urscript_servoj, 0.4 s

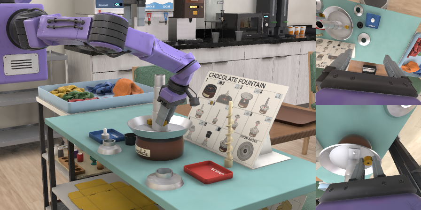R joints 100 73 59 95 -38 -84 -75, 453 -350 155, -15 39 -91, -93 -37 0, 25. L joints 144 -10 34 60 20 -102 67, 534 -11 462, 0 0 -100, 0 100 0, 94. Torso joints 824. Base. Camera -310 -1543 537, 51 83 -23, 85 -53 0
servoj([1.7487, 1.2677, 1.0357, 1.6522, -0.6630, -1.4685, -1.3166]) # right
rq_move(187) # right
servoj([2.5101, -0.1822, 0.6020, 1.0409, 0.3407, -1.7860, 1.1676]) # left
rq_move(0) # left
set_torso([0.824])
set_base([0.000, 0.000, 0.0000])

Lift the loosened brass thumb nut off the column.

servoj([1.8126, 1.4797, 0.9710, 1.9355, -0.9732, -1.1377, -0.7414]) # right
rq_move(214) # right
servoj([2.5114, -0.1815, 0.6018, 1.0430, 0.3394, -1.7839, 1.1665]) # left
set_base([0.000, 0.000, -0.0004])
